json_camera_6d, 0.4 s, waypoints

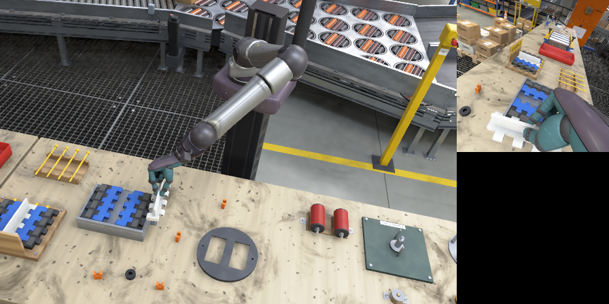R -219 123 1284, -16 91 38, -98 -19 5, 0, tips 15 35 125, 17 52 126, 7 44 67, -10 41 60, -22 41 55. Base. Camera 1163, 11 -72 -68
{"arm": {"position": [-0.219, 0.123, 1.284], "rotation": [-0.119, 0.361, -0.925, -0.980, -0.194, 0.050], "gripper": 0.000, "thumb": [0.015, 0.035, 0.125], "index": [0.017, 0.052, 0.126], "middle": [0.007, 0.044, 0.067], "ring": [-0.010, 0.041, 0.060], "little": [-0.022, 0.041, 0.055]}, "base": [0.000, 0.000, 0.000]}

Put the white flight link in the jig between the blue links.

{"arm": {"position": [-0.332, 0.119, 1.316], "rotation": [-0.125, 0.363, -0.924, -0.978, -0.199, 0.054], "gripper": 0.000, "thumb": [0.016, 0.041, 0.123], "index": [0.018, 0.046, 0.124], "middle": [0.007, 0.044, 0.067], "ring": [-0.010, 0.042, 0.059], "little": [-0.021, 0.041, 0.055]}, "base": [0.000, 0.000, 0.000]}
